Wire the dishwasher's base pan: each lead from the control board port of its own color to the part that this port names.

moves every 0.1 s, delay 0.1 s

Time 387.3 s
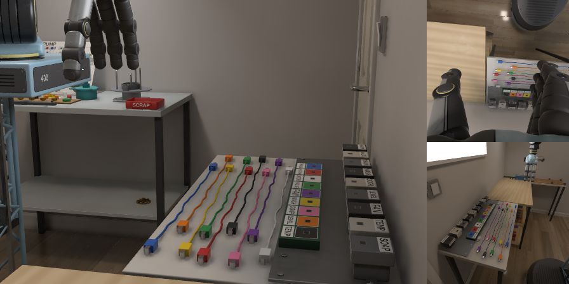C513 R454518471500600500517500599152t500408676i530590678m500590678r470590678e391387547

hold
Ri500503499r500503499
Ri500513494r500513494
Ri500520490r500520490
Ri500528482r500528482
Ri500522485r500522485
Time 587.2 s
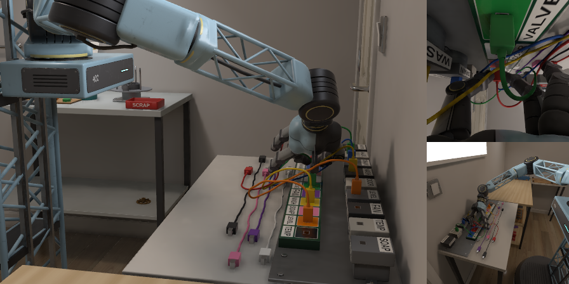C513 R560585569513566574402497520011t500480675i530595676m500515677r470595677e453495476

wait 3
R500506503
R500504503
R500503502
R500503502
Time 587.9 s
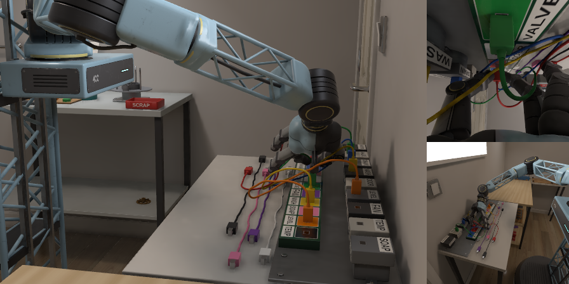C513 R560584569513566574402497520011t500480675i530595676m500515677r470595677e453495475

R500505502
R501507503
R500508503
R500509503
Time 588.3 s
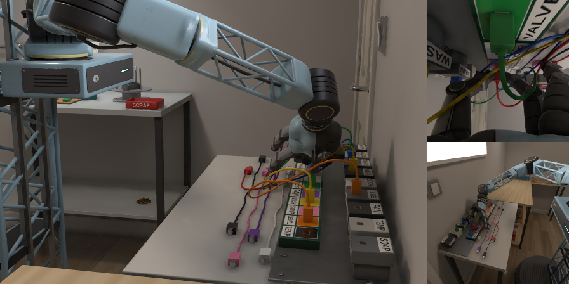C513 R560584570513566574402497520011t500480675i530595676m500515677r470595677e453495476

hold
hold
hold
hold
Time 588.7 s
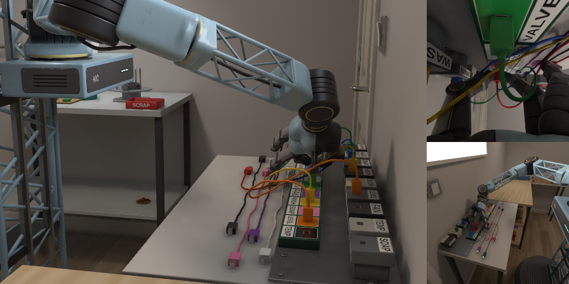C513 R560585569513566574402497520011t500480675i530595676m500515677r470595677e453496475

hold
R500505503
R500503502
R500499501
R500494500
R500492500
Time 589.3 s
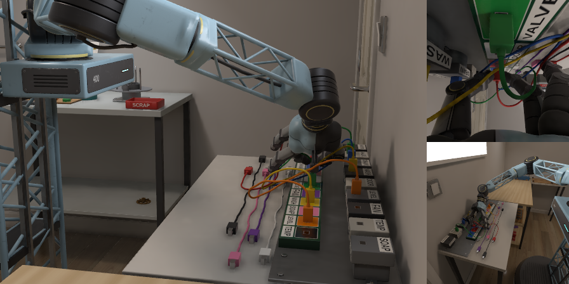C513 R560584569513566574402497520012t500480675i530595676m500515677r470595677e453495475

R500492500t500513495i500499501m500479491r500499500
Rt500508497i500498501m500487495r500498500
Ri500499501r500499500
hold
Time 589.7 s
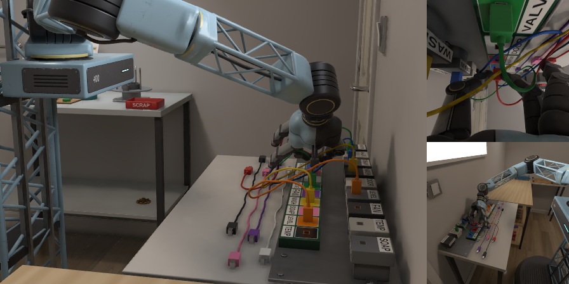C513 R560582569513567573402497520012t500480675i530594676m500515678r470593677e453493475

Rr500501500
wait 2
R500501501498500501500
R501502502497500501500
R501503503497500501500
R500504502
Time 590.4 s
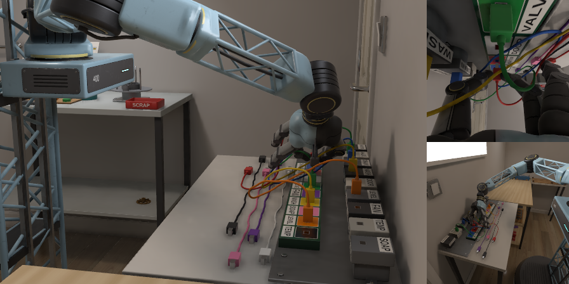C513 R560582569512568572402497520013t500479675i530594677m500515678r470594677e454491476

R500504501499500500500
hold
hold
hold
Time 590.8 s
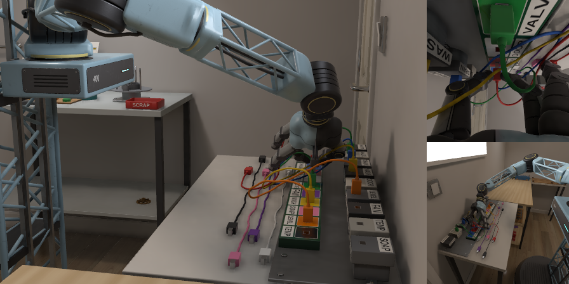C513 R561583570512570571402497520013t500479675i530594677m500515678r470594677e455490477

hold
R500501500
R499502500
hold
R500502500
Rt500511496i500501500m500484493r500501499
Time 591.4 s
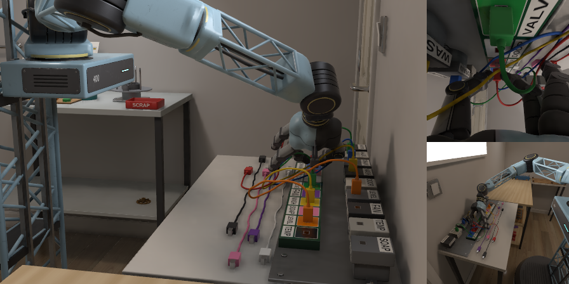C513 R560584570512570571402497520013t500479675i530594677m500515678r470594677e455491477

Rt500510497m500486494
R500501501t500511496m500483493
Rt500513495m500480491
Rt500515494m500477490
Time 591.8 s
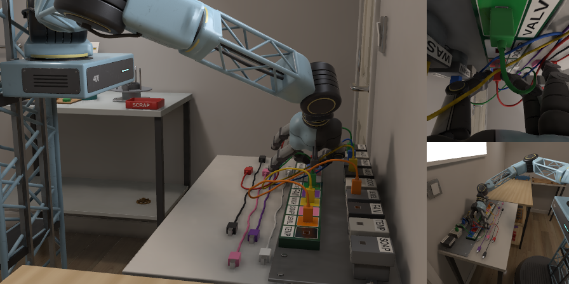C513 R561584570512570571402497520012t500479675i530595676m500515678r470594676e455491477

Rt500517493m500475488
Rt500519492m500472486
hold
hold
hold
R500502501
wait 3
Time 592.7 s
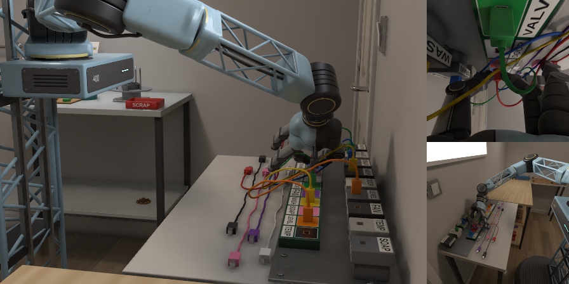C513 R561584570512570571402497520012t500480675i530595677m500515677r470595676e455491477

hold
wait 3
R500500500e501495501
R500499500e501494501
R500497501e502498501
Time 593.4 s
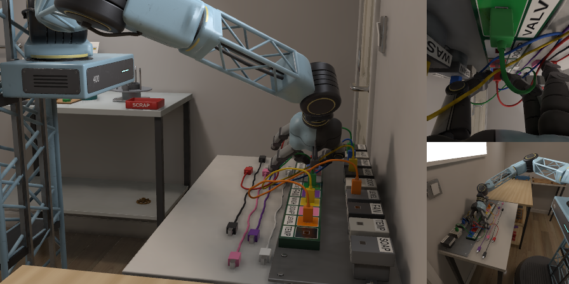C513 R560584570512570571402497520012t500480675i530595677m500514677r470595676e455490477

R500495500t500513495i500499500m500480491r500499501e500499500
Rt500508497m500488495r500498501e499497500
Rr500499501
Rm500487495
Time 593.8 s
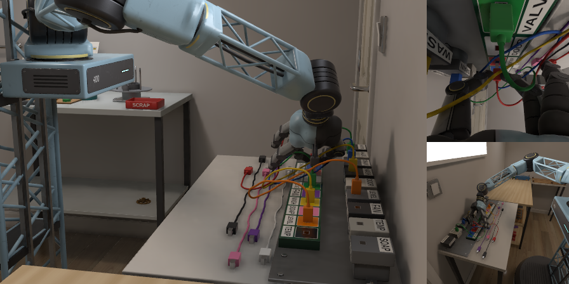C513 R560583570512570571402497520012t500480675i530594677m500515678r470594676e455489477

hold
hold
R500501500499500500500
R500501500498500500500
R500502501498500500500
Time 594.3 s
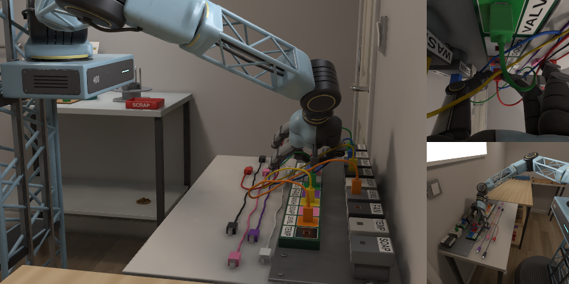C513 R560583570512570570402497520013t500479675i530594677m500515678r470594677e455489477

R500503500
R500503500499500501500
R500502500
R500501501500500500500
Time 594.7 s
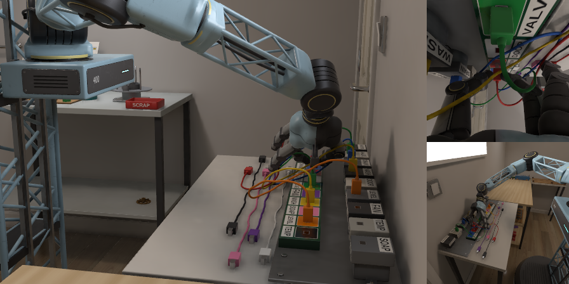C513 R561584570512572569402497520013t500479675i530594677m500515678r470594677e456487478

hold
hold
R500501500
hold
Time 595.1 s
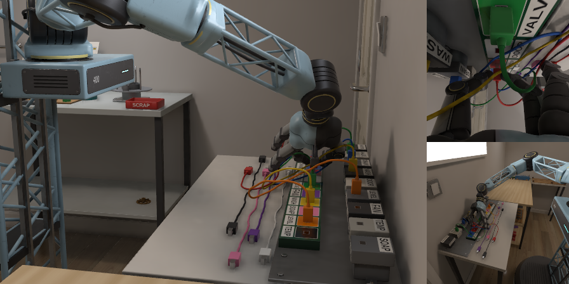C513 R561584570512571569402497520013t500479675i530594677m500515678r470594677e457487478

R500502500
R500502500
Rt500509497m500485494
Rt500511496m500482493r500501499
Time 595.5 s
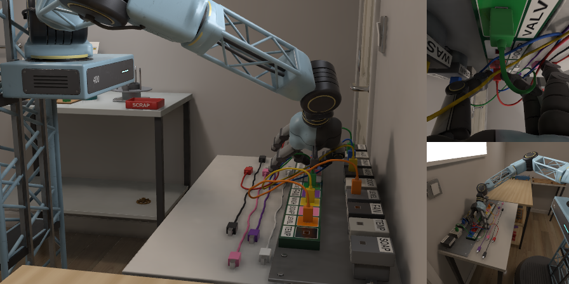C513 R560584570512571569402497520013t500479675i530594677m500515678r470594677e457488478

Rt500513495m500480491
Rt500515495m500477490
Rt500517494m500474488
Rt500518492m500472486
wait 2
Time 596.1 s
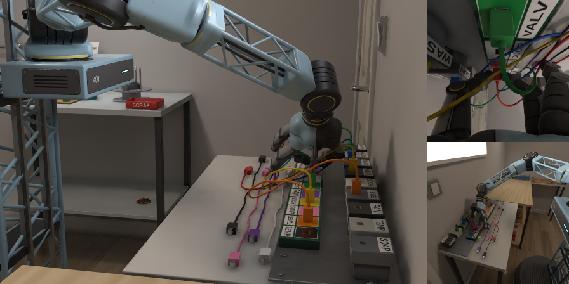C513 R561585570512571569402497520012t500480675i530594677m500515677r470595676e457488478

R500502501t500518493
R500503501
R500504501
R500506501
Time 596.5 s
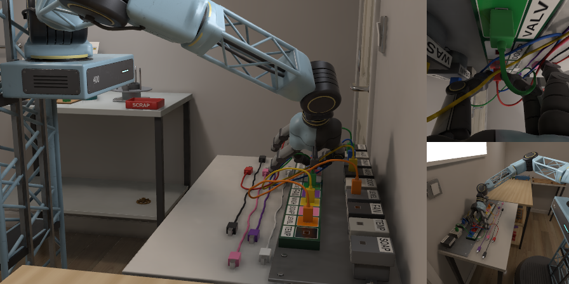C513 R561585570512571569402497520011t500480675i530594677m500515677r470595676e457488478

R500506502
R500505502
hold
hold
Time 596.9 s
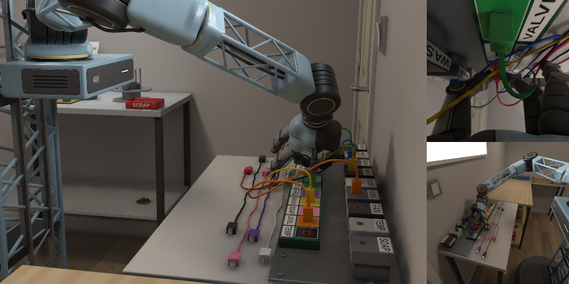C513 R561586570512571569402497520011t500480675i530594677m500515677r470595676e457489478

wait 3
Rt500516494i500503498m500475489r500503499
Rt500508497i500515492m500487495r500513493
Rt500499500i500522488m500502500r500521488
Rt500495501i500520488m500507501r500526483
Rt500495501i500516489m500507501
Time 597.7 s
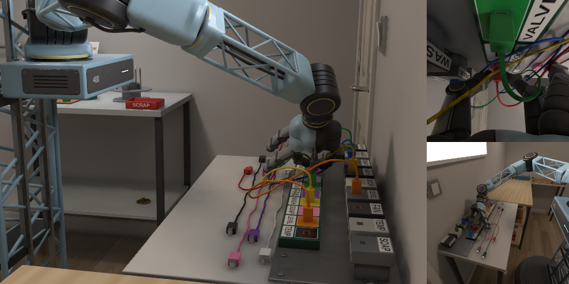C513 R561586570512571569402497520014t500479675i530611668m500517678r470610668e457489478

Rt500495501i500507494m500506501
Rm500502500
Ri500505496
R500499500498500500500r500501499
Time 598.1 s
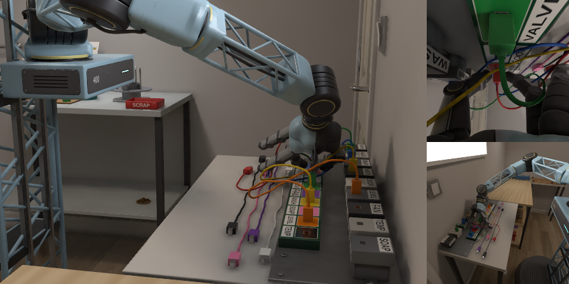C513 R561587570512571569402497520025t500475676i530618663m500523678r470624658e457489478

R500498501496500500500i500505496
R501497502492500500500i500505496
R501497503488500501500t500501500
R501496503487500501500
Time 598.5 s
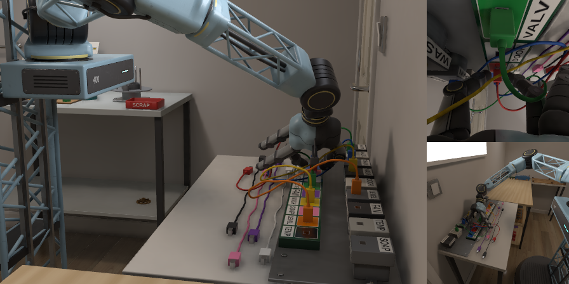C513 R561586571512577563402499520025t500474676i530623658m500522678r470623658e459483479

R501497503489500500500i500502498
R500498501493500500500t500501500
hold
hold
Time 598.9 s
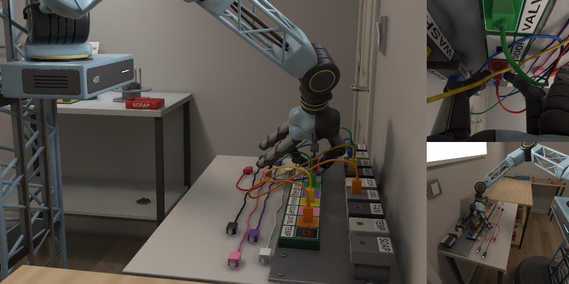C513 R561585571512584553402501521024t500475676i530623659m500522678r470623658e466468486

hold
hold
hold
Rt500504500i500502498m500496500
Rt500505500m500495500
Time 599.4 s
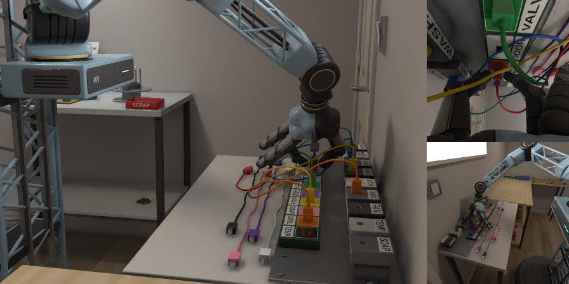C513 R561585571512584552402501520023t500476676i530623659m500522678r470623658e466468487

Rt500505500m500495500
Rt500505500m500495500
Rt500501500m500499500
Rt500513495i500500499m500480492r500499500
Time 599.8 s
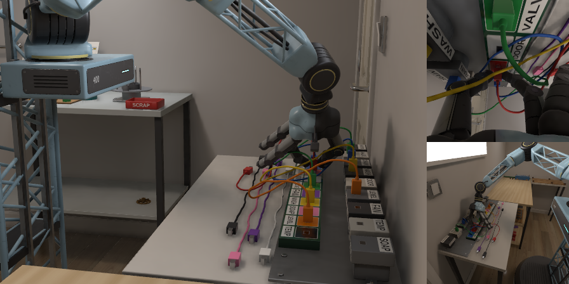C513 R561585571512584552402501520016t500480676i530622659m500518679r470623658e466468487

Rt500525488i500497502m500463480r500496503
Rt500533482i500494505m500452470r500493506
R500501500i500494505r500493505
R500502500i500495504m500454471r500494504
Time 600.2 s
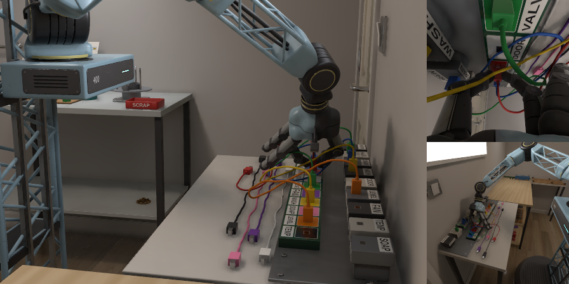C513 R561585571512584552402501520011t500482675i530616665m500516678r470616664e466468487

R500504501i500495503r500495504
R500507501i500496503r500492505
R500510502
R500513502t500530484i500496503r500495503
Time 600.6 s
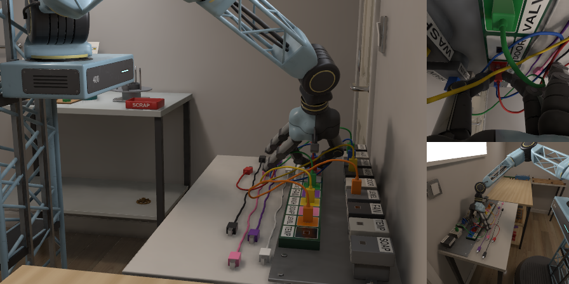C513 R561586571512584553402501520011t500483675i530610669m500517678r470608670e466468487

R500514502i500498501r500495502
R500512503
R500512504r500496502
Ri500498501r500494503
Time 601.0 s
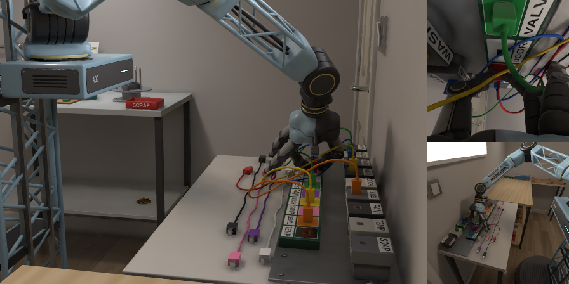C513 R561587571512584553402501521010t500483674i530607671m500517677r470601673e467470486

Ri500496502r500494503
hold
Ri500495502r500497501
Ri500495502
